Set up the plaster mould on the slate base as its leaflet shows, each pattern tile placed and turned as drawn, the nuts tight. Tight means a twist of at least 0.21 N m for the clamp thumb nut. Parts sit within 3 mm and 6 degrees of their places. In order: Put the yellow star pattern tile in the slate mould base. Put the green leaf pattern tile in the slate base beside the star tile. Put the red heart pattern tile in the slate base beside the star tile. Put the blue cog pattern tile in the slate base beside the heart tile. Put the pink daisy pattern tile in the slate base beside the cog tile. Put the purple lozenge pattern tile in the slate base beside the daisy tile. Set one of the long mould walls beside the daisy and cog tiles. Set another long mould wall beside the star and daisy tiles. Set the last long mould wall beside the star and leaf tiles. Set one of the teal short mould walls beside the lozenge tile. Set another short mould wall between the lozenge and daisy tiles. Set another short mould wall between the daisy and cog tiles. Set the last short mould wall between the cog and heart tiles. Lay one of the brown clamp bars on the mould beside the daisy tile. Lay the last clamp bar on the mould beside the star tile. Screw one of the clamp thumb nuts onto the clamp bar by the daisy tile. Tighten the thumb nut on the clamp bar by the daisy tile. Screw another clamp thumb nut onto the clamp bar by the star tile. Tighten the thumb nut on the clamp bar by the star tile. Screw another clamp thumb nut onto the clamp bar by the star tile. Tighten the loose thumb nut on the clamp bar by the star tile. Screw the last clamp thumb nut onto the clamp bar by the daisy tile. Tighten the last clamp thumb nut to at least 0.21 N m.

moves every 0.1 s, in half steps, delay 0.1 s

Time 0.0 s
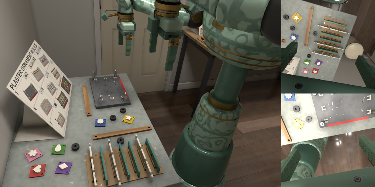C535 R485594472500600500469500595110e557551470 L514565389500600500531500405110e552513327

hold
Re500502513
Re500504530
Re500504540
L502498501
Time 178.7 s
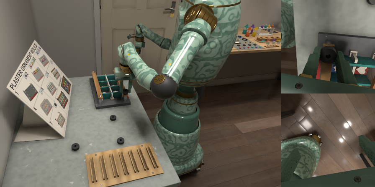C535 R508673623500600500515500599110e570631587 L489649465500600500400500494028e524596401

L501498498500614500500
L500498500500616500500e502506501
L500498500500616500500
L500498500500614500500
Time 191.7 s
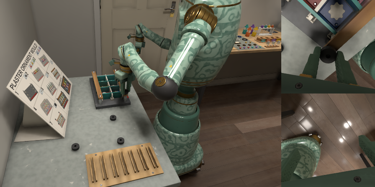C535 R508673623500600500515500599110e570631587 L489649465500600500576501565028e525598402

L500500500501582498500
L500500500501548498511
L500500500501522498500
hold
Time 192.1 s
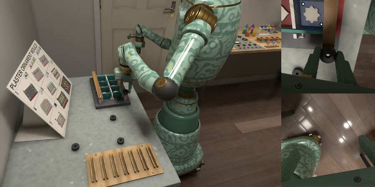C535 R508673623500600500515500599110e570631587 L489649465500600500599501510030e526599403

L502500501500500500500
L502498501500492500500
L502498501500450500500
L501500498500406500500
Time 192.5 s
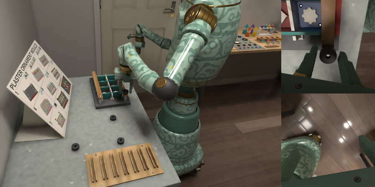C535 R508673623500600500515500599110e570631587 L489650465500600500600500509039e526599403

L501500498500386500500
L500500500500382500500e499500502
L500498500498382499500
L502500501498382499500
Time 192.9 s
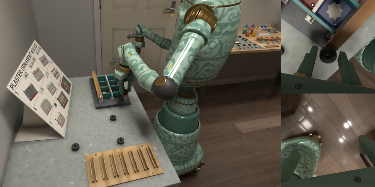C535 R508673623500600500515500599110e570631587 L489650465500600500564500577039e526598402

L500500500499382502500
L500498500499384502500e500500500
L501498498500384500500
L501500498500382500500
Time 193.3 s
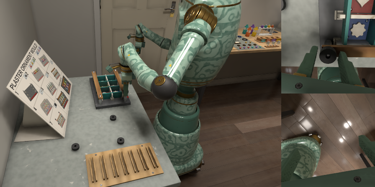C535 R508673623500600500515500599110e570631587 L489649465500600500481500598039e525597402

L500500500498382499500
L502500501498384499500e497500500
L500498500500384500500
L500498500500382500500
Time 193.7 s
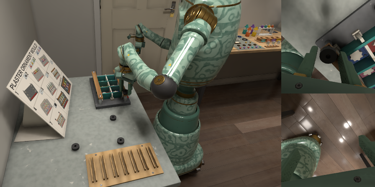C535 R508673623500600500515500599110e570631587 L489650465500600500412500547039e524597402

L500500500500382500500
L502500501500382500500e500500500
L502498501498382499500
L502498501498382499500
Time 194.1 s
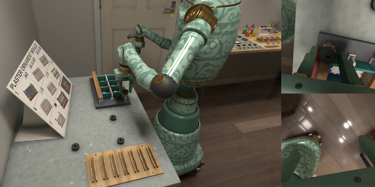C535 R508673623500600500515500599110e570631587 L489650465500600500408500461039e524596401

L500500500500384500500
L500500500500384500500e504500498
L501500498500382500500
L501500498500380500500
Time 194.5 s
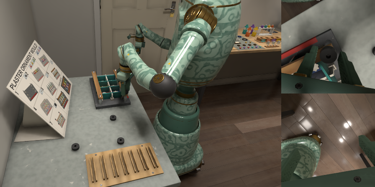C535 R508673623500600500515500599110e570631587 L489650465500600500471500404039e524595401

L500498500500382500500
L500498500500390500461
L500498500500432500500
L500500500500476500500
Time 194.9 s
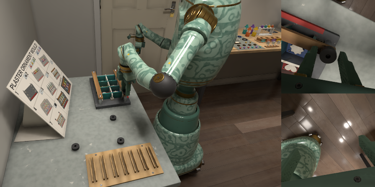C535 R508673623500600500515500599110e570631587 L489650465500600500555500416031e523594401

hold
hold
hold
L500500500500550500500e503508502
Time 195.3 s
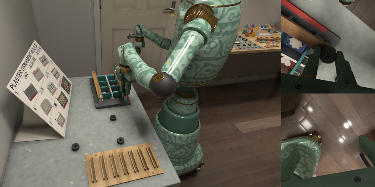C535 R508673623500600500515500599110e570631587 L489650465500600501563501423028e523594401

L500500500500600500500
L500500500500616500500
L500500500500616500500
L500500500500620500500e503506502
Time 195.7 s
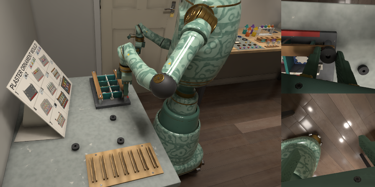C535 R508673623500600500515500599110e570631587 L489650465500600500499500400028e523595401

L500500500500618500500
L500500500502616501500
L500500500503620500500
L500500500501618498500e503506502
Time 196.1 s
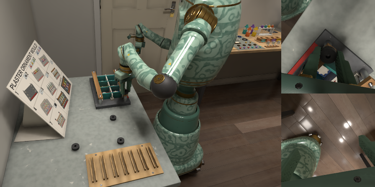C535 R508673623500600500515500599110e570631587 L489650465500600500421500438028e524595401

L500500500500618500500
L500500500500618500500
L502500501500618500500
L502500501500618500500e503508502
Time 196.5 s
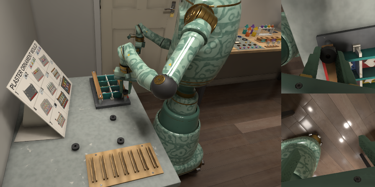C535 R508673623500600500515500599110e570631587 L489650465500600500403500522028e524596402

L502500501501616498500
L500500500501618498500
L500500500500620500500
L500500500500620500500e504506501
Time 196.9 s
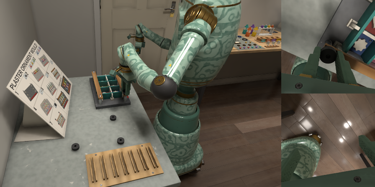C535 R508673623500600500515500599110e570631587 L489650465500600500456500590028e525597402

L500500500502618501500
L500500500502618501500
L500500500500614500500e504506501
L500500500501596498500
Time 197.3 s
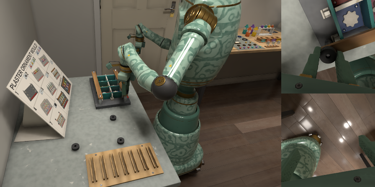C535 R508673623500600500515500599110e570631587 L489650465500600499541501591028e525598402

L500500500501572498500
L500500500501542498500
hold
hold
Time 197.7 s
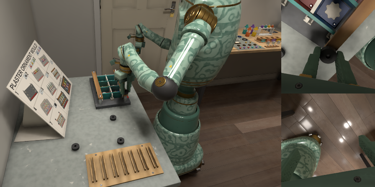C535 R508673623500600500515500599110e570631587 L489650465500600500575500566028e525598403

hold
L500500500500502500512
hold
hold
L503498500
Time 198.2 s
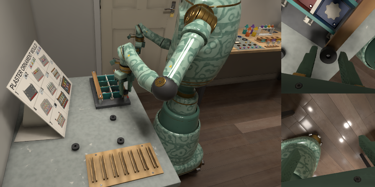C535 R508673623500600500515500599110e570631587 L489650465500600500576500565040e525598403

L503490500
L500476500
L499462482500488500500
L499450449500466500500
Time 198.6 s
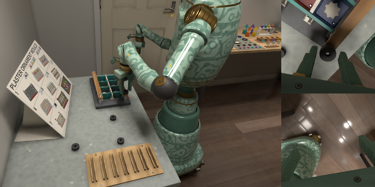C535 R508673623500600500515500599110e570631587 L489648465500600500576500565040e525597402

L498458423500442500500
L496476409500422500500
L497492405500410500500
L497496405498408499500
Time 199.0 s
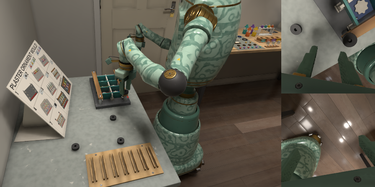C535 R508673623500600500515500599110e570631587 L489640450500600500545500589040e530584391

L497498405498408499500
L497500405500408500500
L498500408500410500500
L498498408498408499500
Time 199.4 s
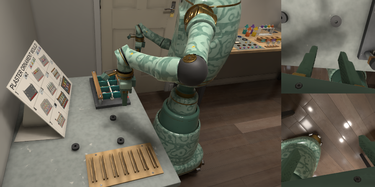C535 R508673623500600500515500599110e570631587 L488639430500600500476500597040e540566382

L498504408498408499500
L498514408497408500500
L498530418499412502500
L498552433500414500500
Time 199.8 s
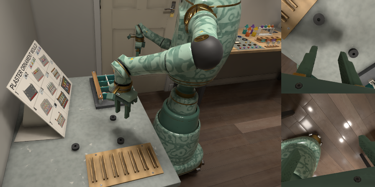C535 R508673623500600500515500599110e570631587 L488641409500600500419500558040e544551380

L501566453498428499500
L501568476497454500500
L500558490499476502500
L501538498
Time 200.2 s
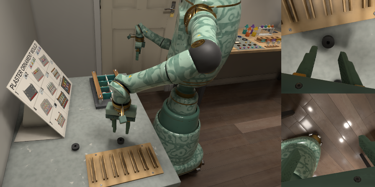C535 R508673623500600500515500599110e570631587 L488654398500600500400500509040e544557380

L502520501
hold
hold
L502500501500500500500
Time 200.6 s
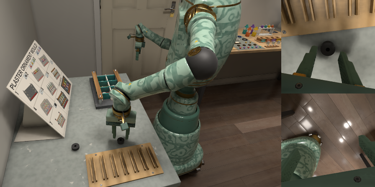C535 R508673623500600500515500599110e570631587 L488659398500600500400500506040e543561381

L500500500
hold
L500502500
L502510501
L502518501
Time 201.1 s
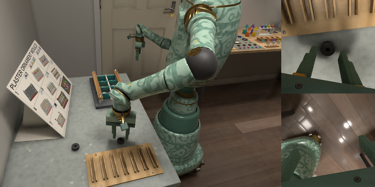C535 R508673623500600500515500599110e570631587 L488660398500600500400500506040e543562381

L502526501
L502526501
L500518500
L499508502
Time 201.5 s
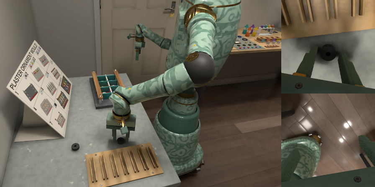C535 R508673623500600500515500599110e570631587 L488665398500600500400500506040e543566381

L500502500
L500500500500500500460
hold
hold
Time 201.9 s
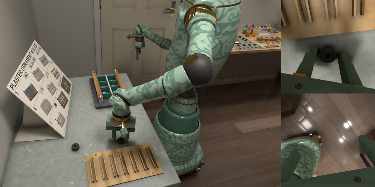C535 R508673623500600500515500599110e570631587 L488666398500600500400500506029e543567382

hold
L502490501
L502476501
L499452502500486500500
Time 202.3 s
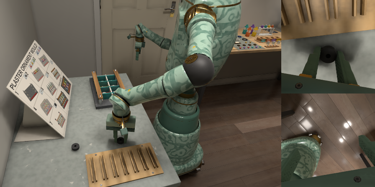C535 R508673623500600500515500599110e570631587 L488665398500600500400500506028e543566381

L497424508500466500500
L491410518500444500500
L484412531501424498500
L473428545500414497500
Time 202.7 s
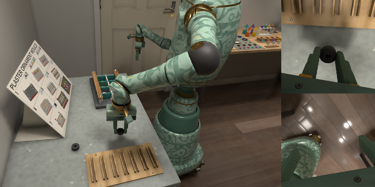C535 R508673623500600500515500599110e570631587 L487651400499600500402499482028e544555380

L463448562500410497500
L456468577500410500500
L454488583500412500500
L452498586500410500500
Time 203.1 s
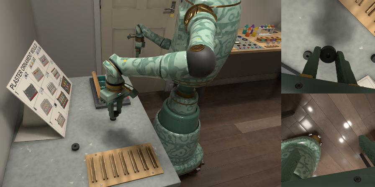C535 R508673623500600500515500599110e570631587 L479639413500600500433500425028e541562381

L451500584500410500500
L451500584499410502500
L453500585499410502500
L454500583500412500500
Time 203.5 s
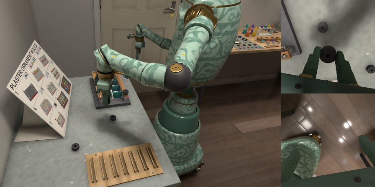C535 R508673623500600500515500599110e570631587 L469639431500600500496500400028e528580390

L455504582500416500500
L458512574499432502500
L468520558499458502500
L480524540502478501500
